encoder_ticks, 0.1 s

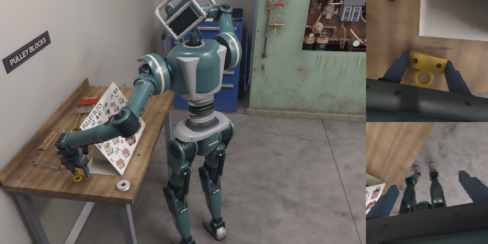R joints 114 38 -91 108 -68 97 -108, 396 -128 350, 0 0 -100, 0 -100 0, 110. L joints 100 136 -120 92 -86 69 82, 69 616 42, 12 -16 -98, -80 -59 0, 64. Torso joints 494. Base. Camera -1119 850 1042, 69 -46 -56, -58 -81 -4
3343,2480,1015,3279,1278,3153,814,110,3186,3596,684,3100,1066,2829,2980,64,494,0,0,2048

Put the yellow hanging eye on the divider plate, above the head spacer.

3343,2480,1015,3279,1277,3153,814,110,3146,3586,778,3144,1085,2909,2941,55,495,0,0,2048
